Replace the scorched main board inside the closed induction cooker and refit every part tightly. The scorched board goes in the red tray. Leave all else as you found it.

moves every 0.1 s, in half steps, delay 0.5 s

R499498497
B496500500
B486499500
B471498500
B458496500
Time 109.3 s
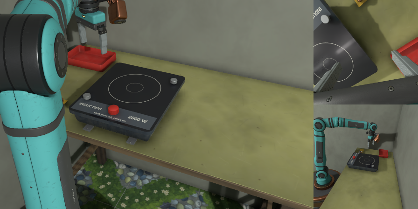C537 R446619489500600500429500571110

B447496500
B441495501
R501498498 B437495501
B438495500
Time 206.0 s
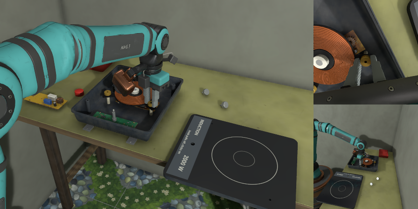C537 R497651451500600500577500436022

R501496498500550500500
R501496498500592500500
R501498498500620500500
R499498497500630500500
R499498497500632500500
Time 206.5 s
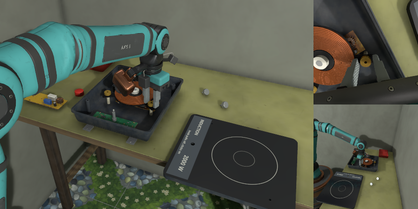C537 R497651451500600500576500435031

R499496497500632500500
R501496498500630500500
R501496498501630498500
R501498498501632498500
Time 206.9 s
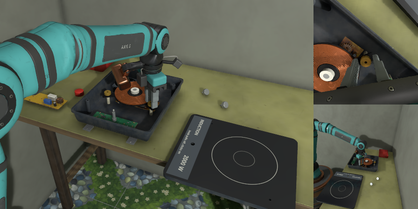C537 R497651451500600500531500405031

R499498497503632499500
R499498497502632501500
R499496497502630501500
R499496497500630500500
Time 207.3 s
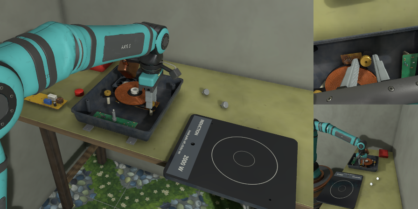C537 R497651451500600499452499412031

R501496498500630500500
R501498498500632500500
R501498498500632500500
R499498497498632499500
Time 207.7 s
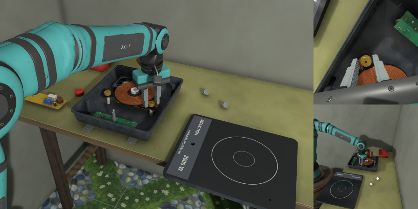C537 R497651451500600500403500476031

R499496497498630499500
R499496497500630500500
R501498498501630498500
R501498496501632498500
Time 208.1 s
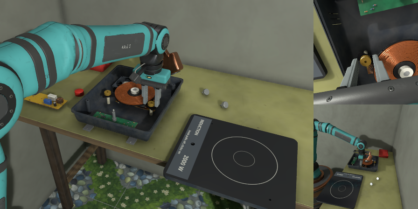C537 R497651451499600500411499545031

R499498497500632500500
R499496497500632500500
R499496497499626502469
R501498498500590500500
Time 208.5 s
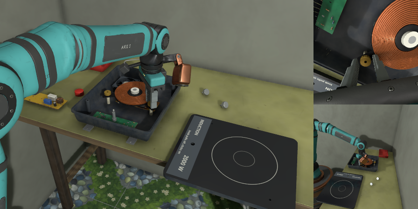C537 R497651451500600500471500596031

R501498498500546500500
hold
R501498498500496500500
R501498498500458500500
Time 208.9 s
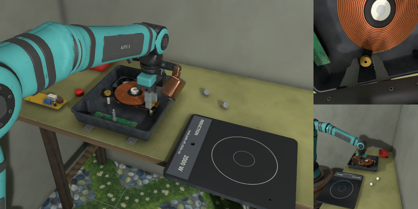C537 R497651451500600500559500581031

R501498498500414500500
R501498498500382500500
R501498498500370500500
R501498498500368500500
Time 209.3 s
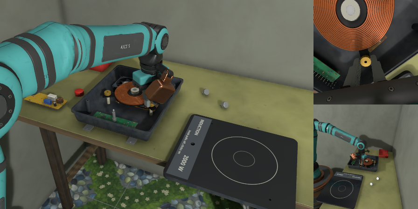C537 R497651451500600500580500559023

R501498498500368500500
R501498498500368500500
R501498498500368500500
R501498498500368500500
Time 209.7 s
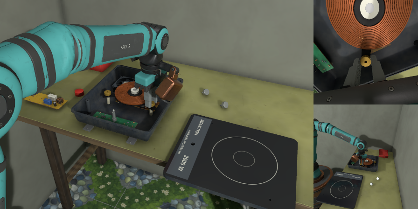C537 R497651451500600500540500591023

R501498498501370498500
R501498498501370498500
R501498498501370498500
R501498498500368500500
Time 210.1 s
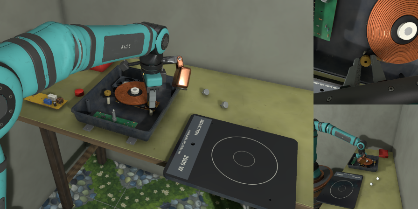C537 R497651451500600500470500595023

R501498498500368500500
R501498498500368500500
R501498498500370500500
R501498498500370500500
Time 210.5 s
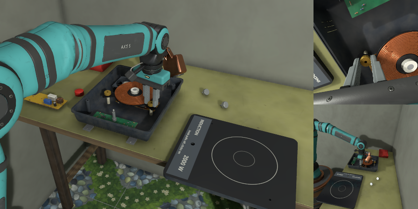C537 R497651451500600500406500535023

R501498498500368500500
R501498498500368500500
R501498498500368500500
R501498498500370500500
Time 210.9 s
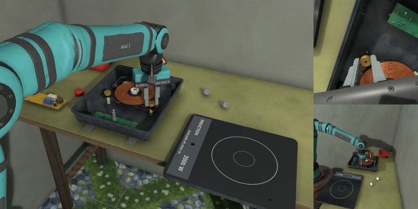C537 R497651451500600500407500464023

R501498498500370500500
R501498498500368500500
R501498498500370500500
R501498498500400500500
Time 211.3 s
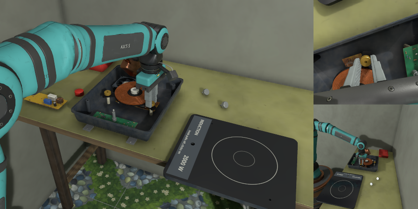C537 R497651451500600500462500407023

R501498498500446500500
hold
hold
R501498498500500500500
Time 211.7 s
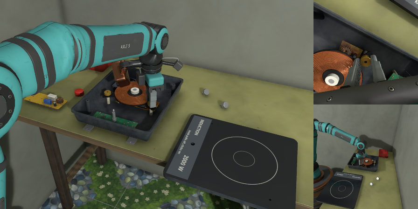C537 R497651451500600500541500409023

hold
R501498498500500500510
R501498498500502500508
hold
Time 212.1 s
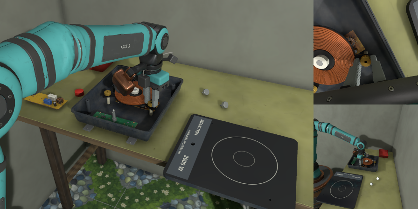C537 R497651451500600500576500436023

hold
hold
R499496497500532500500
R499498497500576500500
R499498497500614500500
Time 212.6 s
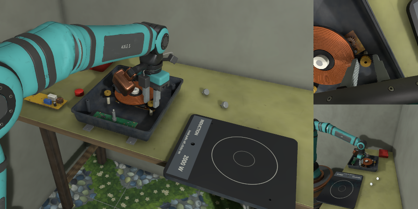C537 R497651451500600500576500435031

R501498498500628500500
R501496498502630501500
R501496498502630501500
R499496497502632501500
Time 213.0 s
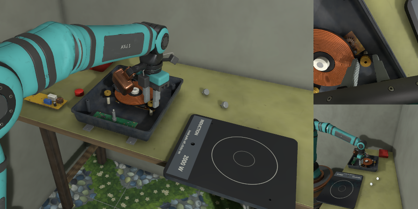C537 R497651451500600500569500428031

R499498497500632500500
R499498497500632500500
R501498498500630500500
R501496498501630498500
